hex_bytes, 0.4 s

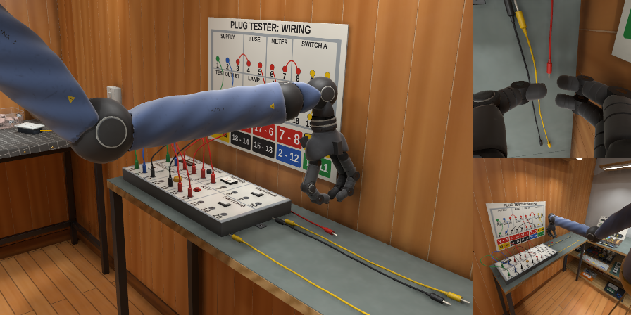R 237 457 1118, 15 99 -8, 85 -9 52, 12, tips 0 -19 158, 15 16 160, -15 16 160. Base. Camera 546, 0 30 95, 100 -1 0

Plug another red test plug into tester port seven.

8A57DD95D8137F27E3EB2800800800800800800800800800800800800
